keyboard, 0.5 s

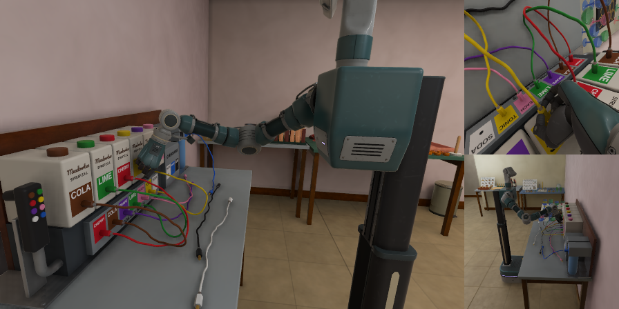R -312 298 909, -51 72 47, -4 52 -85, 3, tips 18 34 106, 19 58 108, 6 45 62, -10 43 56, -22 42 51. Base. Camera 1290, 1 23 97, 100 -3 0

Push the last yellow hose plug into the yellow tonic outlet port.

> a9 r6 s1 i1 q4 j7 x3
